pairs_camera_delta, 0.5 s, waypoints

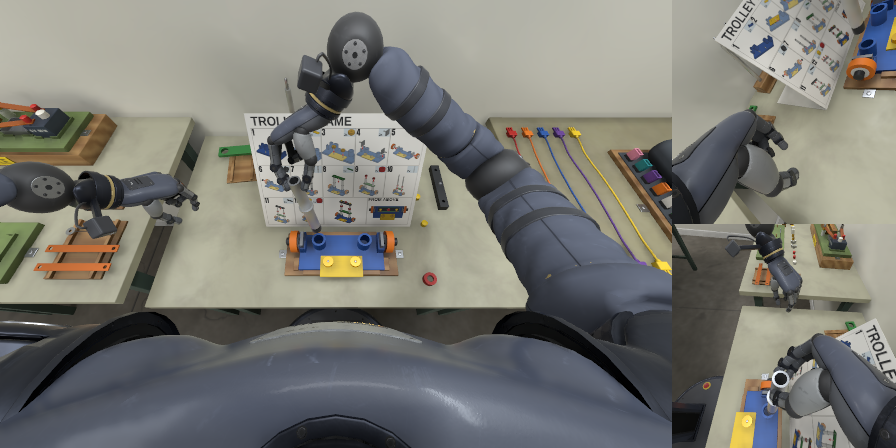R -75 -76 429, 2 84 55, -94 -18 30, 17, tips 15 29 124, 24 60 126, 7 61 125, -10 42 56, -22 42 51. L -350 -26 538, 0 46 89, -64 68 -35, 17, tips 15 -25 124, 15 -69 126, 6 -44 74, -10 -40 66, -22 -39 59. Base. Head 0 63. Camera 611, 0 -45 -89

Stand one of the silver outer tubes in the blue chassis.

R: position x=-6 y=+25 z=+20 rotation rx=-0.6 ry=+0.9 rz=-2.8 grip=-15 thumb thumb_x=+2 thumb_y=+14 thumb_z=-4 index index_x=-1 index_y=-8 index_z=-3 middle middle_x=+0 middle_y=-6 middle_z=-3 ring ring_x=+0 ring_y=+1 ring_z=-1 little little_x=+1 little_y=-1 little_z=+1 | L: grip=+1 thumb thumb_x=+0 thumb_y=+0 thumb_z=+0 index index_x=+0 index_y=+0 index_z=+0 middle middle_x=+0 middle_y=+0 middle_z=+0 ring ring_x=+0 ring_y=+0 ring_z=-1 little little_x=+0 little_y=+0 little_z=-1 | base forward=+0 left=+0 turn_left=+0.0
